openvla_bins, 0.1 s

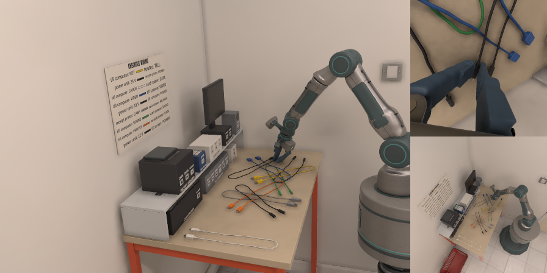R 367 115 1991, -18 77 62, -56 -59 58, 9. Base. Camera 1594, -8 -95 -31

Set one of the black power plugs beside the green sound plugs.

125 115 121 125 125 125 11 128 128 128
